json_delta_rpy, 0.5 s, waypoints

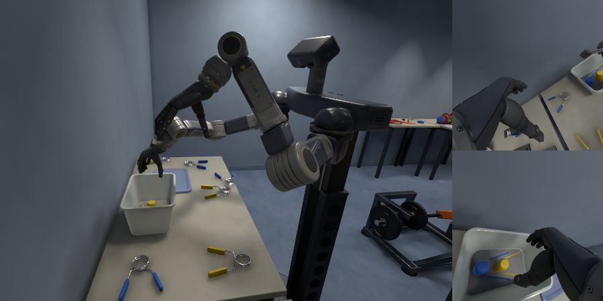R 665 -94 236, 1 0 -100, 85 -53 1, 79, tips 15 -1 124, 21 94 125, 4 94 125, -12 94 122, -28 95 107. L 538 249 506, 0 0 -100, -100 0 0, 96, tips 15 12 123, 21 -106 124, 4 -106 125, -13 -107 122, -28 -104 102. Base. Camera 562 848 685, -21 -91 -35, -98 20 6

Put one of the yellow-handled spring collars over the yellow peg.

{"right": {"position": {"x": -61.7, "y": -34.1, "z": 0.9}, "rotation": {"roll": -0.1, "pitch": 0.2, "yaw": 20.4}, "grip": 0.83, "thumb": {"thumb_x": 0.1, "thumb_y": -0.5, "thumb_z": -0.5}, "index": {"index_x": -0.3, "index_y": 0.6, "index_z": -0.4}, "ring": {"ring_x": 0.0, "ring_y": 0.2, "ring_z": 0.0}, "little": {"little_x": -0.5, "little_y": 0.1, "little_z": -0.4}}, "left": {"position": {"x": -0.4, "y": -1.0, "z": 0.4}, "rotation": {"roll": 0.0, "pitch": -0.1, "yaw": 0.0}}, "base": {"forward": 0.1, "left": 0.0, "turn_left": 0.0}}
